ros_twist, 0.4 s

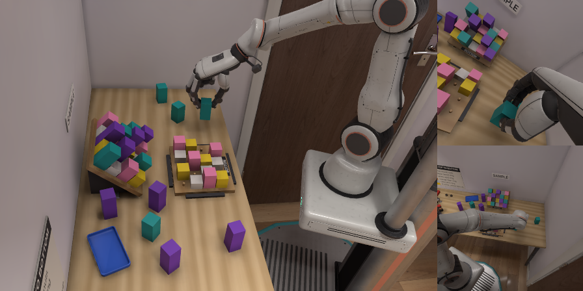R 554 -144 131, 3 0 -100, 96 26 3, 30, tips 21 42 176, 33 93 178, 9 93 178, -15 60 80, -31 60 72. Base. Camera 381 932 892, 8 -75 -66, -97 -20 12

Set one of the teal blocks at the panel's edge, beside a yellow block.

twist: {linear: {x: -0.034, y: 0.206, z: 0.040}, angular: {x: -0.01, y: -0.01, z: 0.20}}
gripper: {position: 0.015}
thumb: {thumb_x: 0.000, thumb_y: 0.000, thumb_z: 0.000}
index: {index_x: 0.000, index_y: 0.000, index_z: 0.000}
middle: {middle_x: 0.000, middle_y: 0.000, middle_z: 0.000}
ring: {ring_x: 0.000, ring_y: 0.000, ring_z: 0.000}
little: {little_x: 0.000, little_y: 0.000, little_z: 0.000}
cmd_vel: {linear: {x: 0.000, y: 0.000}, angular: {z: 0.000}}
